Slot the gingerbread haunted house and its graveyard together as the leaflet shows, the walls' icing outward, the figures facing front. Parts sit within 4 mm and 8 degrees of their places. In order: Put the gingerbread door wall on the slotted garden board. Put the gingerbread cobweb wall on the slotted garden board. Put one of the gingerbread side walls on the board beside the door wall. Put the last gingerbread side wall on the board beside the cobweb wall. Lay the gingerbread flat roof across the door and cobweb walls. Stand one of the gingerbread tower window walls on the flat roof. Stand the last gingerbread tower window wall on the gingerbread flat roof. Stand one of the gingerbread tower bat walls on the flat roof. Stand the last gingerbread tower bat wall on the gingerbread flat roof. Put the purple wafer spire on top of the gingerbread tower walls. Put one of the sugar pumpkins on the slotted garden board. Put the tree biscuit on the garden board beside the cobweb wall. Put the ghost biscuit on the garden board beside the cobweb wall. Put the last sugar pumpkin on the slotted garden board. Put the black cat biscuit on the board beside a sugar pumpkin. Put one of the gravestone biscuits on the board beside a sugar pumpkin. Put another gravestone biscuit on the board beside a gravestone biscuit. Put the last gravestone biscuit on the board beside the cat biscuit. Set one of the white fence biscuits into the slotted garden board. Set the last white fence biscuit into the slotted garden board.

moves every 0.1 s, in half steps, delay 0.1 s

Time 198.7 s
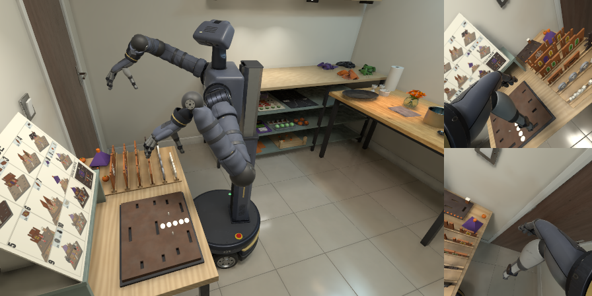C532 R383601534500600500401500486096t515488623i521606624m504606625r487607622l472604602e407571617 L452626437500600500599500514096t515512623i521394624m504394625r487393622l472396602e523640426

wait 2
Ri501500500r500489501l500498501
Ri502500500m501500500r500458494l502476507
Rm502500500r502437467l506446496
Rm502500500r503451448l507440467
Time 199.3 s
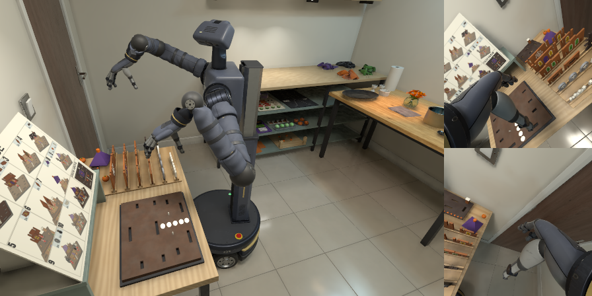C532 R383601534500600500401500486096t515488623i523605624m505606625r487574619l473587608e407571617 L452626437500600500599500514096t515512623i521394624m504394625r487393622l472396602e523640426

Ri501500500l505464455
Rl501491466
Rl500501485
Rr500501495
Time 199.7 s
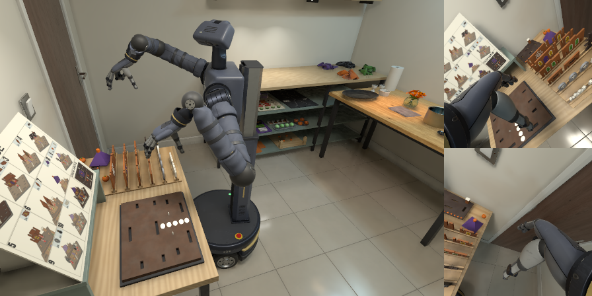C532 R383601534500600500401500486096t515488623i524605624m506606625r490539570l479538562e407571617 L452626437500600500599500514096t515512623i521394624m504394625r487393622l472396602e523640426

R500496500 L500496500
R500490500r500500498e500490500 L500490500e500490500
R500480500r500500499e500478500 L500480500e502480501
R502470501e500468500 L502468501e502468501
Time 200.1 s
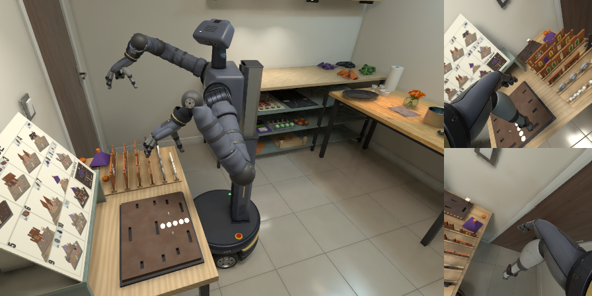C532 R383598534500600500401500486096t515488623i524605624m506606625r490540567l479538560e407569617 L452624437500600500599500514096t515512623i521394624m504394625r487393622l472396602e523638426

R502460501e500462500 L502460501e498460499
R500450500e501456498 L500452500e496454495
R500450500e501456498 L500450500e495452494
R500456500e500458500 L500456500e497456498
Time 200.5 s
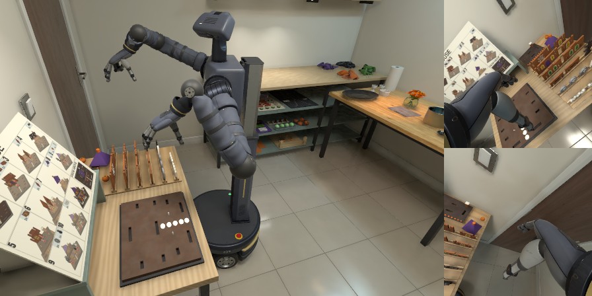C532 R383588534500600500401500486096t515488623i524605624m506606625r490540566l479539560e407560617 L452614437500600500599500514096t515512623i521394624m504394625r487393622l472396602e522628425

R500460500e500460500 L500460500e500460500
R500462500e500462500 L500462500e502462501
R502462501e500462500 L502462501e500462500
R502462501e500462500 L500462500e500462500
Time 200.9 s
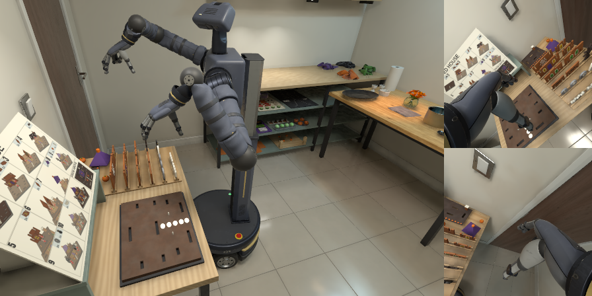C532 R383580534500600500401500486096t515488623i524605624m506606625r490540566l479539560e407551617 L452605437500600500599500514096t515512623i521394624m504394625r487393622l472396602e522619425

R500462500e499462502 L500462500e500462500
R500464500e499462502 L500464500e500464503
R500462500e500460500 L499462502e502462501
R499458502e500458500 L499458502e498458499
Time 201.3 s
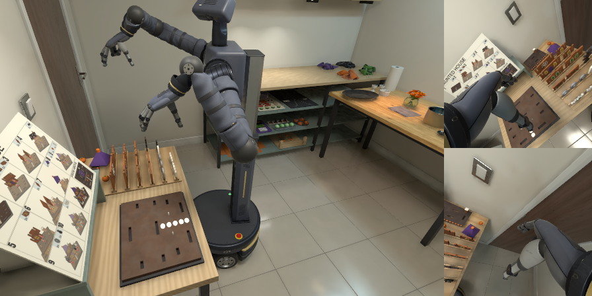C532 R383573534500600500401500486096t515488623i524605624m506606625r490540566l479539560e407545617 L452598437500600500599500514096t515512623i521394624m504394625r487393622l472396602e522613425

R499458502e500460500 L502458501e500458500
R502460501e500460500 L502460501e502460501
R502460501e500460500 L500460500e500460500
R500460500e500460500 L500460500e500460500
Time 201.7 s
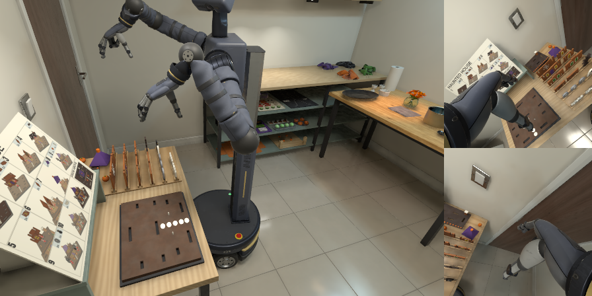C532 R383564534500600500401500486096t515488623i524605624m506606625r490540566l479539560e407536617 L452589438500600500599500514096t515512623i521394624m504394625r487393622l472396602e522604425

R500460500e500460500 L500460500e500460500
R500460500e500460500 L500460500e500460500
R500462500e500460500 L500462500e502462501
R500460500e500460500 L500460500e500460500
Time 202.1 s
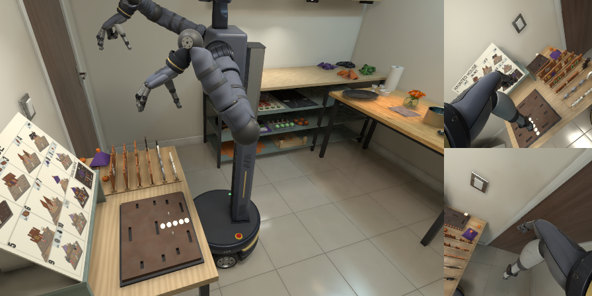C532 R383555534500600500401500486096t515488623i524605624m506606625r490540566l479539560e407527617 L452580437500600500599500514096t515512623i521394624m504394625r487393622l472396602e522595425

R500460500e500460500 L502460501e500460500
R500464500e499464502 L502464501e502466504
R502474501e496468502 L500474500e505472509
R502486501e498482503 L500486500
